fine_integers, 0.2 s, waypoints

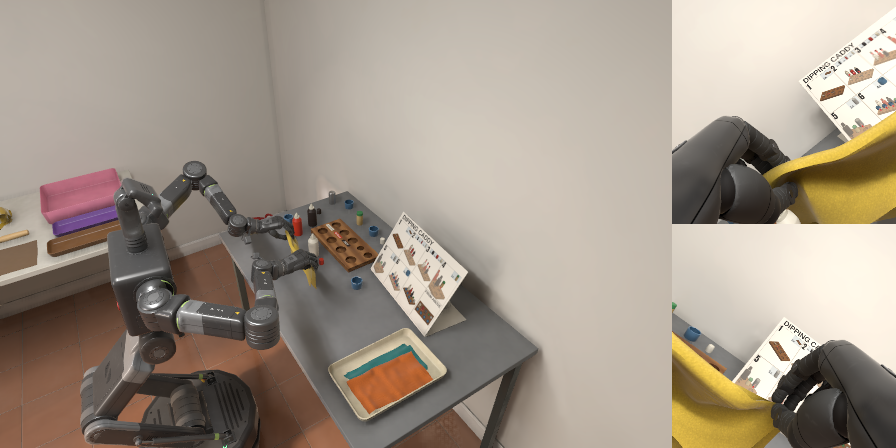R 558 -97 203, 60 13 -79, 78 13 61, 0, tips 16 45 121, 21 59 124, 4 59 124, -13 56 121, -28 57 109. L 558 106 202, 59 -13 -79, -78 14 -61, 0, tips 15 -43 123, 21 -56 126, 3 -54 124, -13 -49 122, -28 -51 109. Base. Camera 129 -1267 1281, 34 74 -58, 90 -44 -2
55825,-9690,20258,17030,20285,7093,0,1596,4519,12113,2057,5893,12439,414,5867,12432,-1265,5591,12140,-2776,5723,10884,55780,10584,20191,-16955,20407,-7139,0,1525,-4313,12254,2115,-5579,12568,344,-5389,12434,-1263,-4935,12189,-2805,-5105,10926,0,0,0

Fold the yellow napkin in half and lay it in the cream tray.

55629,-9223,20422,16996,20262,7052,0,1650,5215,11828,2032,5294,12234,468,5669,12358,-1267,5673,12143,-2770,5720,10885,55576,11059,20251,-16965,20398,-7215,0,1701,-5480,11771,2026,-4547,12165,382,-5040,12274,-1263,-4931,12191,-2798,-5102,10927,1092,-810,-318
